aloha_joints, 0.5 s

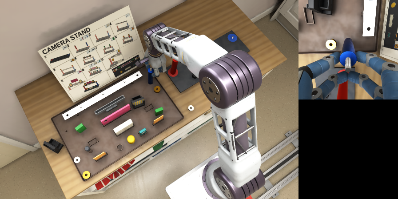R joints 2 28 103 0 49 -2, 824 -19 125, 0 0 -100, 100 0 0, 21, tips 18 -18 146, 18 19 146, -18 6 141, -18 -7 142. Torso joints 420. Camera 418 272 1097, 29 -19 -94, -54 -84 0
[0.036, 0.496, 1.794, 0.005, 0.851, -0.042, 0.17, 0.018, -0.018, 0.146, 0.018, 0.019, 0.146, -0.018, 0.006, 0.141, -0.018, -0.007, 0.142, 0.420]

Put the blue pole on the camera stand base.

[0.070, 0.427, 1.734, 0.004, 0.978, -0.109, 0.04, 0.018, 0.002, 0.137, 0.018, -0.009, 0.133, -0.018, -0.009, 0.134, -0.018, 0.007, 0.135, 0.420]
